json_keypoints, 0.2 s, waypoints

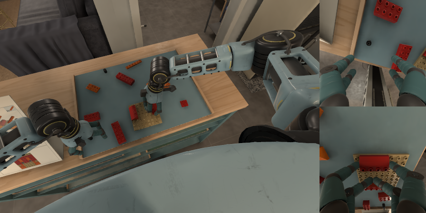R 407 -75 872, 0 23 -97, -100 2 1, 60, tips 19 -34 130, 19 42 131, -19 7 125, -19 -6 125. L 319 180 915, 0 0 -100, 32 -95 0, 80, tips 18 48 131, 19 -48 131, -19 -48 131, -19 48 131. Base. Head -19 63. Camera 113 -20 1446, 43 -15 -89, -33 -95 0
{"right": {"points": [407.2, -101.8, 989.2, 447.1, -75.5, 872.1, 367.1, -73.6, 872.6], "thumb": [18.6, -34.5, 130.0], "index": [18.6, 41.8, 130.8], "middle": [-18.6, 7.2, 125.3], "ring": [-18.6, -6.2, 125.4]}, "left": {"points": [318.9, 179.7, 1035.5, 334.9, 132.1, 915.5, 303.3, 227.3, 915.4], "thumb": [18.3, 48.2, 130.7], "index": [18.6, -48.3, 131.2], "middle": [-18.6, -47.7, 131.1], "ring": [-18.6, 47.8, 131.1]}, "base": [0.0, 0.0, 0.000], "head": [-0.333, 1.097]}

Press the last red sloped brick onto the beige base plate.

{"right": {"points": [408.7, -102.0, 1000.1, 467.3, -75.9, 883.1, 350.9, -73.1, 883.4], "thumb": [18.6, -52.0, 131.1], "index": [18.6, 57.9, 131.0], "middle": [-18.6, 44.9, 131.2], "ring": [-18.6, -44.9, 131.3]}, "left": {"points": [319.0, 179.8, 1035.7, 335.2, 132.1, 915.8, 302.9, 227.0, 915.6], "thumb": [18.2, 48.0, 130.7], "index": [18.6, -48.0, 131.2], "middle": [-18.6, -48.0, 131.0], "ring": [-18.6, 47.9, 131.1]}, "base": [0.0, 0.1, 0.000]}
